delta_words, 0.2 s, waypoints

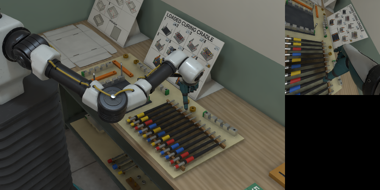R 166 958 1284, 5 100 -1, 2 1 100, 72, tips 15 -12 123, 15 106 124, 6 43 74, -10 40 66, -21 39 60. Base. Camera 1138, 0 59 81, 100 0 0

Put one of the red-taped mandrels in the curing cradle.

R left 11 down 32 away 3 ccw 4 tipleft 2 close 1t500500500i500500500m500500500r500500500l500499500 B500500500
